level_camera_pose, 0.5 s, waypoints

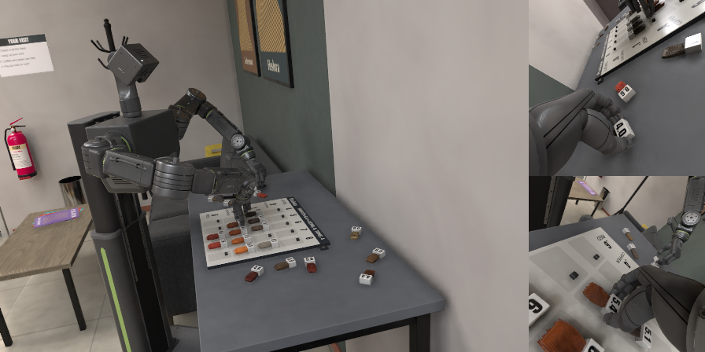R -149 589 1320, 0 100 0, -24 0 97, 22, tips 11 19 104, 20 53 104, 5 53 103, -8 36 47, -18 35 43. L -101 596 1684, 0 100 0, -61 0 79, 26, tips 13 -17 105, 20 -56 105, 5 -56 105, -8 -34 55, -18 -33 50. Base. Camera 602, -4 31 95, 99 11 0
R463647580500600500476500597022t500500500i500500500m500500500r500500500l500500500 L475649671500600500439500579026t500500500i500500500m500500500r500500500l500500500 B500500500

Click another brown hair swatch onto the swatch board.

R463646579500600500476500597007t504531488i498489497m499486495l501499501 L475639671500600500439500579007t503466487i497515495m499518493r500500496l501499496
